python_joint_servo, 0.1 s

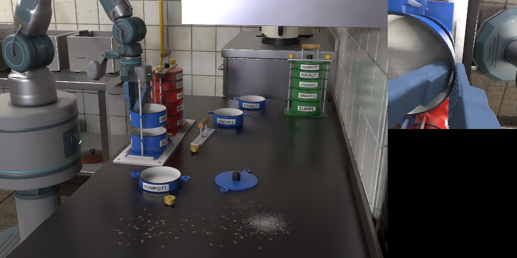R joints 19 18 128 0 34 -91, 417 -133 117, 0 0 -100, -95 31 0, 3. Torso joints 19. Base. Camera 770 -1426 505, -12 94 -32, 99 13 0
arm.servo_j([0.334, 0.313, 2.228, 0.004, 0.600, -1.589])
arm.gripper.move(0.003)
torso.move(0.019)
base.move(0.000, 0.000, 0.000)

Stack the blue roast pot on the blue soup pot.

arm.servo_j([0.333, 0.351, 2.244, 0.004, 0.541, -1.589])
arm.gripper.move(0.000)
